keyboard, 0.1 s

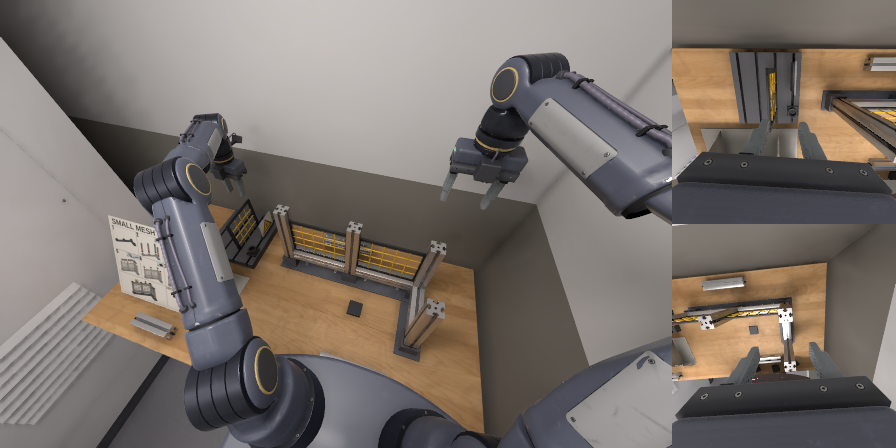R 273 349 378, 0 100 0, 95 0 -31, 70. L -341 544 630, 0 100 -1, 92 0 -38, 42. Base. Camera 840, 0 75 66, 100 0 0

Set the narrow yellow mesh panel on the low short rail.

L> a7 f20 w3 q1
